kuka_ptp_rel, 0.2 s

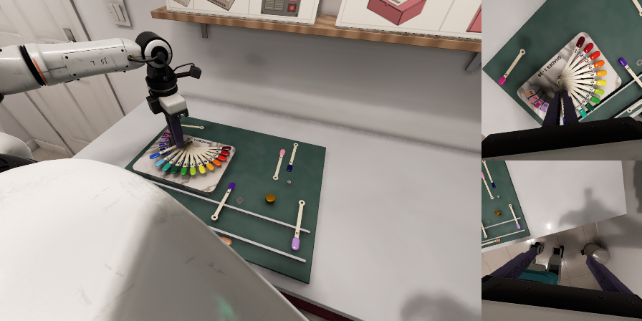R joints 117 42 -79 116 -58 106 -99, 326 -152 301, 0 0 -100, 0 -100 0, 128. L joints 67 93 -71 103 -90 85 1, 352 523 76, 0 1 -100, -16 -99 0, 8. Torso joints 390. Base. Camera 128 55 500, 50 48 -72, 69 -73 0

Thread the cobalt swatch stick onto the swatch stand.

L: PTP_REL {A1 -0.50, A2 -0.10, A3 -0.37, A4 -0.03, A5 -0.22, A6 -0.78, A7 0.05}
L: GRIP(17.9)
